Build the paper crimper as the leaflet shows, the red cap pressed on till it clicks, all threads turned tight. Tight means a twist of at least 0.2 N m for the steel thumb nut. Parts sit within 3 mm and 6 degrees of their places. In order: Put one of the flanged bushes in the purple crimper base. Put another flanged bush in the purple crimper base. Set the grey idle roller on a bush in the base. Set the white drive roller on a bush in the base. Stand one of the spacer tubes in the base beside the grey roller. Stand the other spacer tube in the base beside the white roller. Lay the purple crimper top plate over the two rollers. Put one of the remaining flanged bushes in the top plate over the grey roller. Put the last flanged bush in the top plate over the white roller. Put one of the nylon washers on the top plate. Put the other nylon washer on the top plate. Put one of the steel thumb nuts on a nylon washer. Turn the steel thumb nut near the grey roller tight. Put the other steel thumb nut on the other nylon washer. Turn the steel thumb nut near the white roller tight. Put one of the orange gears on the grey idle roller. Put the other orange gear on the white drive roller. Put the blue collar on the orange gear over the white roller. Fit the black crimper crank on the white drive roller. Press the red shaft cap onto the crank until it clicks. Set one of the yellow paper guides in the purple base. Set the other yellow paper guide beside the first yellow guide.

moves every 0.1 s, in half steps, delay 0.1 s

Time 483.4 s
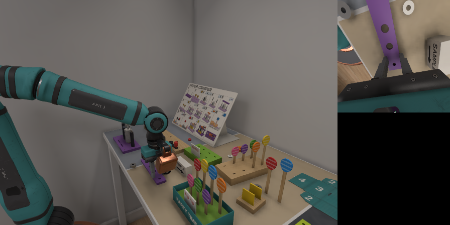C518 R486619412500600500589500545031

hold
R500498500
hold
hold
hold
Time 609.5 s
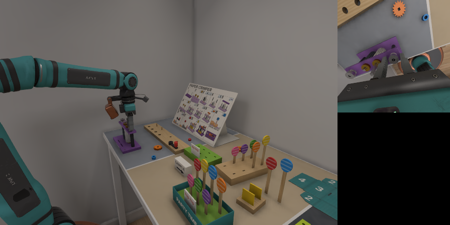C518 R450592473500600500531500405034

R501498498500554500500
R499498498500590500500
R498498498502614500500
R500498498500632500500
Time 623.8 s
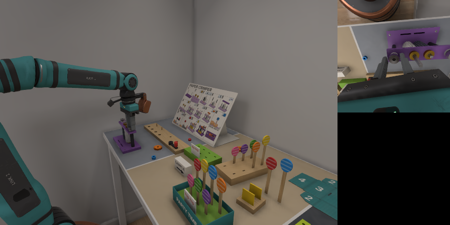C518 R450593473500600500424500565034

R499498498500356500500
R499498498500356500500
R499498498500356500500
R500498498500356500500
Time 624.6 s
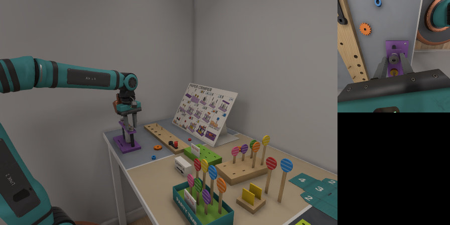C518 R450593473500600500432500426034

R499498498500356500500
R499498498500356500500
R500498498498356500500
R498498498498376500500
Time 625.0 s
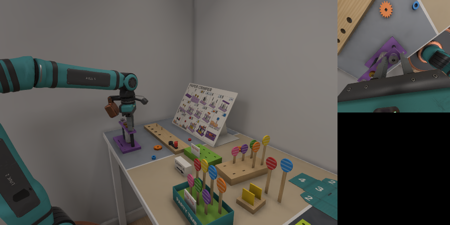C518 R450593473500600500518500402034

R498498500500404500500
R498498499500440500500
hold
R499498497500488500500
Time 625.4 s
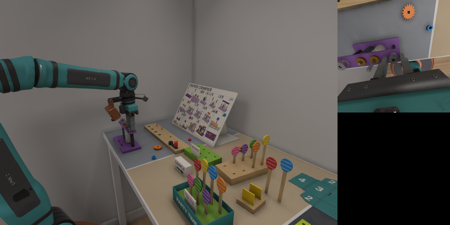C518 R450593473500600500558500418034

hold
hold
hold
R498498499500524500484
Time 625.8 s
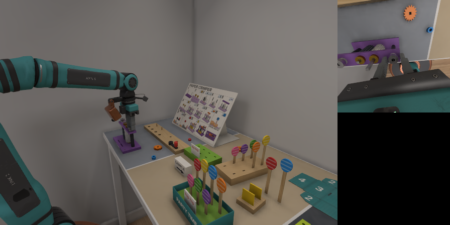C518 R450593473500600500559500419034

R498498499500552500500
R500498500500590500500
R501498498500618500500
R501498498500636500500
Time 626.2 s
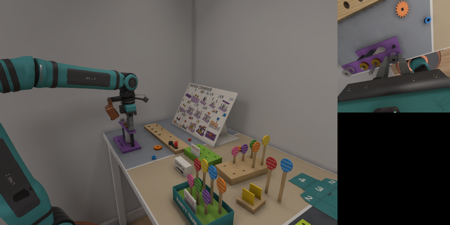C518 R450593473500600500531500405025

R500498498500644500492
R500498498500646500500
R502498498500648500500
R501498497500648500500
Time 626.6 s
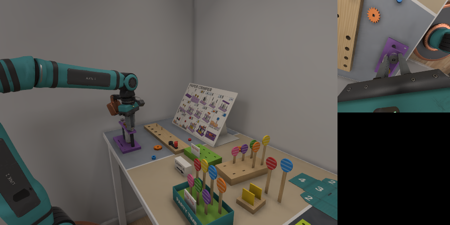C518 R450593473500600500444500417025

R501498497500648500500
R500498497500646500500
R498498499500646500500
R500498500500646500504
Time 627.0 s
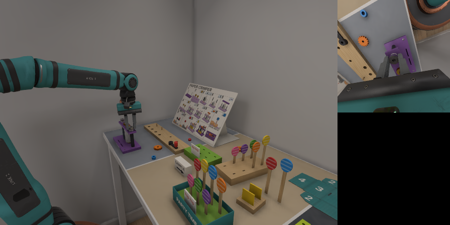C518 R450593473500600500401500486024

R500498500500646500500
R500498500500646500500
R502498499500646500500
R502498499500646500500
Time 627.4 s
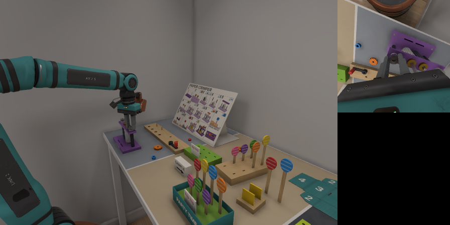C518 R450593473500600500417500556024

R502498499500646500500
R501498498500646500500
R501498498498646499500
R502498499498646499500
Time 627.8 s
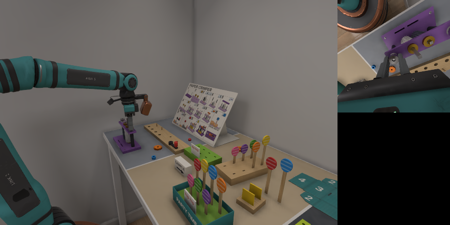C518 R450593473500600500485499599024

R502498498500646500500
R502498498500646500500
R501498497500646500500
R502498496500646500500
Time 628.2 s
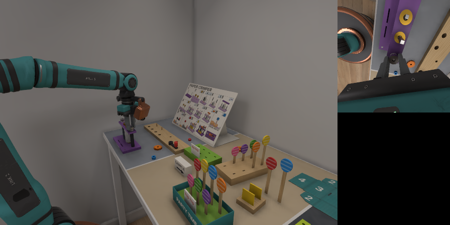C518 R450593473500600501571500571024

R501498496500646500500
R502498497500646500500
R501498496500640500500
R501498496500614500500
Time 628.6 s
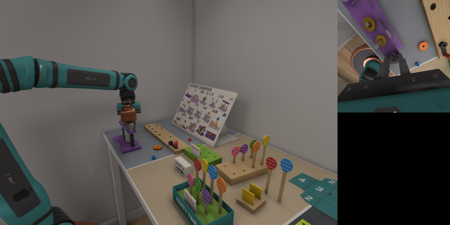C518 R450593473500600500600500506024

R500498496500582500500
R499498496500548500500
hold
hold
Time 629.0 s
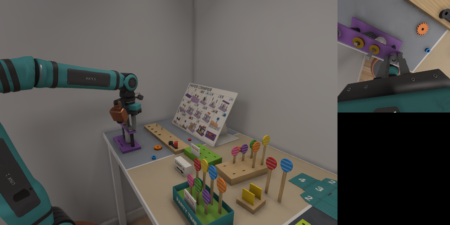C518 R450593473500600500592500460024

R500498496
hold
hold
R499498498500500500500
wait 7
R499498498500474500510
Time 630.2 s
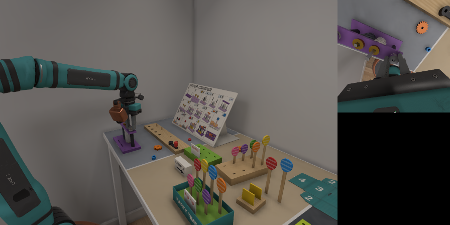C518 R450593473500600501591500459024

R500498496500446500500
R500498496500410500500
R499498496500384500500
R498498498500366498500
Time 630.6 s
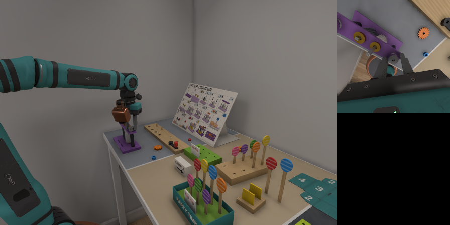C518 R450593473500600500600500490034

R498498498500358498500
R498498500500356498500
R498498499500354500500
R498498499500354500500
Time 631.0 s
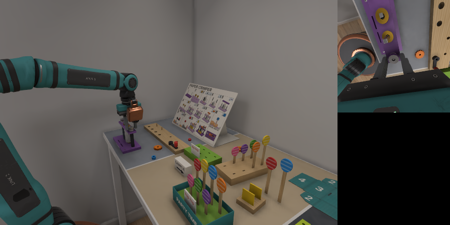C518 R450593473500600500583500556034

R499498499500354500500
R499498498500356500500
R499498498500356500500
R500498498500356500500
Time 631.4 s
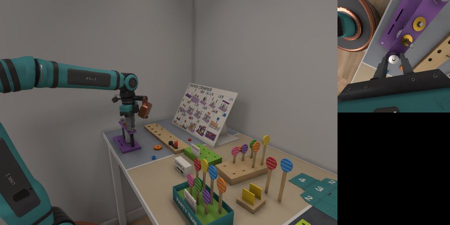C518 R450593473500600500504500600034

R500498498502356500500
R501498498502356499500
R498498499503356499500
R498498499500354500500
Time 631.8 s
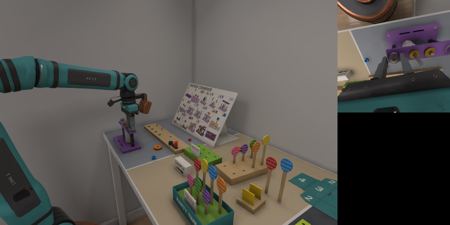C518 R450593473500600500429500571034

R499498498500360500500
R499498498500386500500
R499498498500418500500
R498498498500452500500
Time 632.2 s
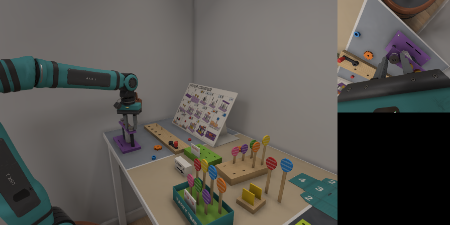C518 R450593473500600500400500505034

hold
hold
hold
hold
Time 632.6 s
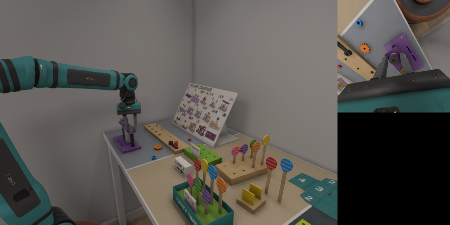C518 R450593473500600500401500490034

R500498498500526500484
R500498498500552500500
R500498500500588500500
R500498500500612500500
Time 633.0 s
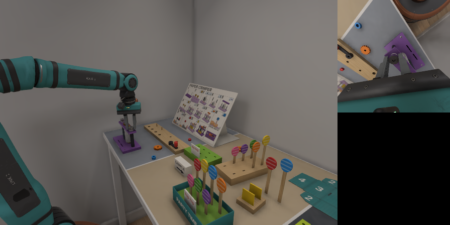C518 R450593473500600500400500501026

R500498500500628500500
R500498500500634500491
R502498499500636500500
R502498499502632499500
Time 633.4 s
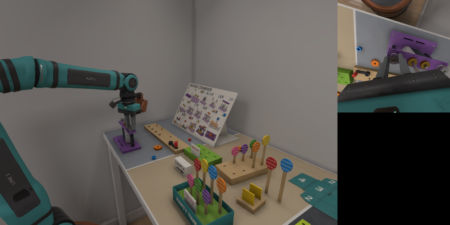C518 R450593473500600500422500562026

R501498498501616498500
R501498498501596498500
R501498498501574498500
R502498498500560498500
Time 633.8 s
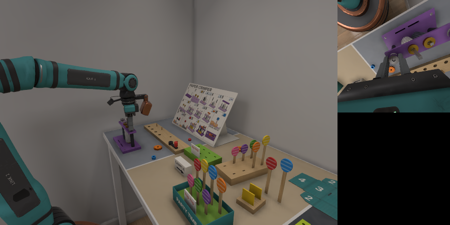C518 R450594473499600500483500599026

R502498498500554498500
R502498498500552500500
R502498498500550500500
R502498498500550498500
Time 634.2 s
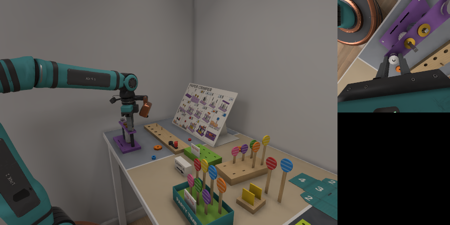C518 R450594473500600500514500599026

R502498498500550498500
R501498498500550498500
R501498497499548498500
R501498497499548498500
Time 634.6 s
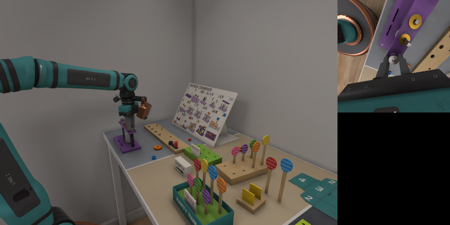C518 R450594473500600500538500593026

R503498496500550500500
R502496496500550500500
R502496496500550500500
R502496496499550498500
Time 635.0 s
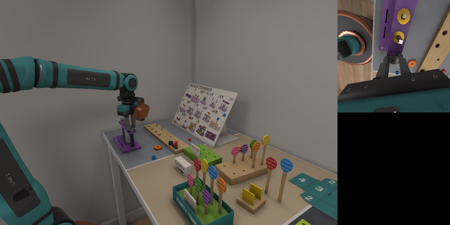C518 R450594473500600501564500576026

R502496496499550499500
R501496496499550499500
R501496496498550499500
R501496496500550500500
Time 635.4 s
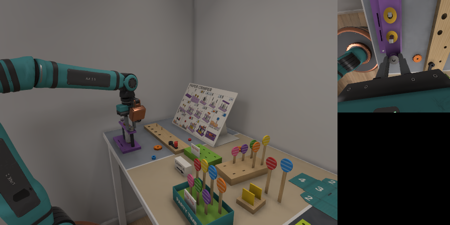C518 R450594473500600501581500558026

R502496497500550500500
R502496496500548500500
R498498499500488500500
hold
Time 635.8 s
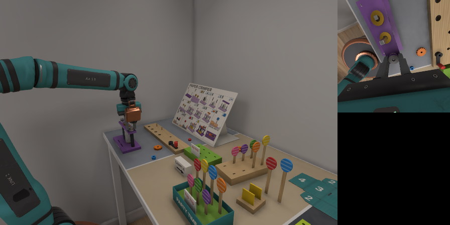C518 R450594473500600501595500533026

hold
hold
hold
R498498499500514500500
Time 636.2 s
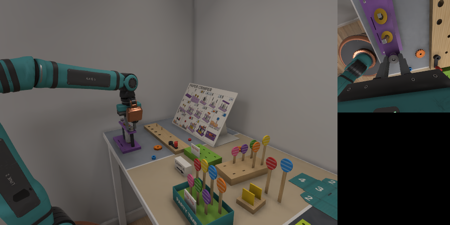C518 R450594473500600500589500545026

R498498499500532500500
R497498501500546500500
R497498501500550500500
R498498499500536500500
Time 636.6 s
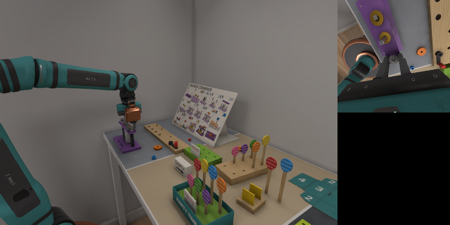C518 R450594473500600500595500530026

hold
R498498498500508500500
hold
hold
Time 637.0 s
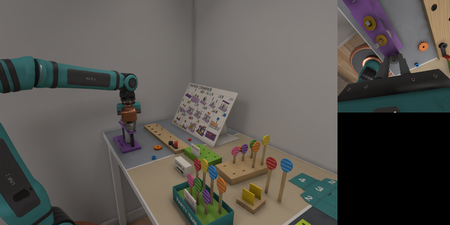C518 R450594473500600500598500518025

hold
R498498498500516500500
R498498498500534500500
R498498498500546500500
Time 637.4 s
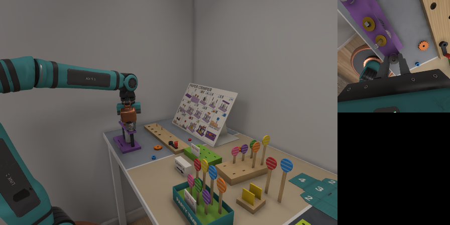C518 R450594473500600500600500510024

R498498500502548500504
R498498500502536500500
hold
R500498498500510500500
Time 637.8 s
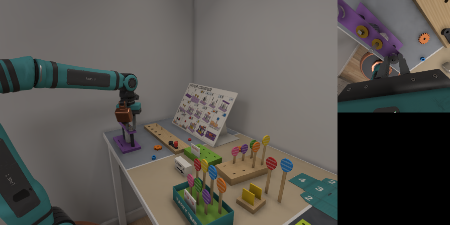C518 R450594473500600501599500490024

hold
hold
hold
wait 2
R498498498500502500510
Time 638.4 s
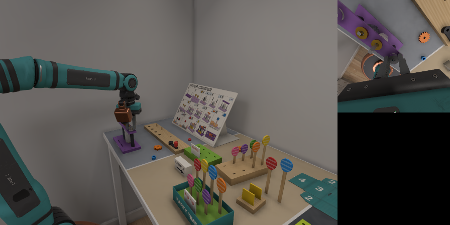C518 R450594473500600501599500488024

R498498498500502500508
hold
hold
R500498498500498500500
R500498498500496500500
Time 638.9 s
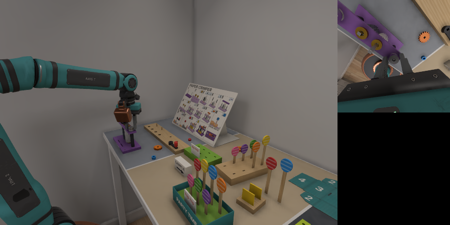C518 R450594473500600501599500487032

R500498498500494500500
hold
hold
hold
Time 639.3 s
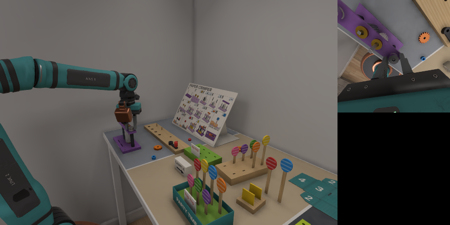C518 R450594473500600501600500490032

R498484500
R500472500
R508462499500502500500
R518462496500504500500
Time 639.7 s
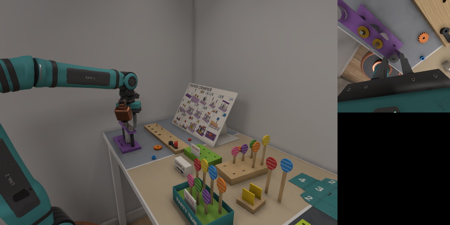C518 R450590473500600501600500490032

R538468496500508500500
R556474496500514500521
R574482495500518500500
R584488494500522500500
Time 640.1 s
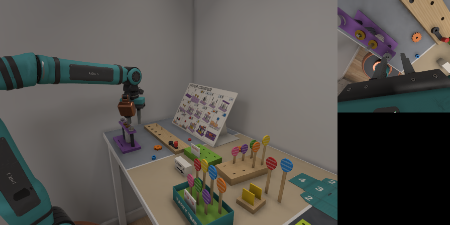C518 R457586473500600501599500485049

R580496493500522498500
R572502494500522498500
R560510494500520498500
R553520496500518500500
